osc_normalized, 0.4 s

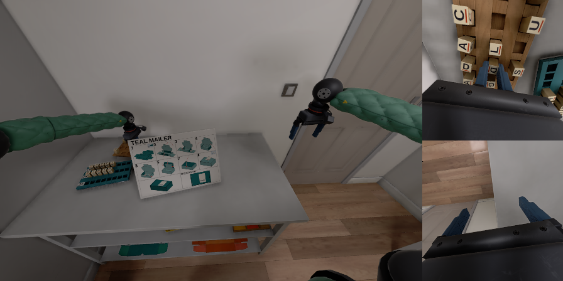R 601 -517 1081, 0 0 -100, 0 100 0, 110. L 942 378 844, 0 0 -100, -95 31 0, 19. Base. Camera 148 -15 1477, 77 -11 -63, -15 -99 0

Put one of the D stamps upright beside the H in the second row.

[0.002, 0.000, -0.001, 0.000, 0.000, 0.000, -1.00, -0.001, 0.000, 0.100, 0.001, 0.002, 0.026, 0.78, 0.000, 0.000, 0.000]
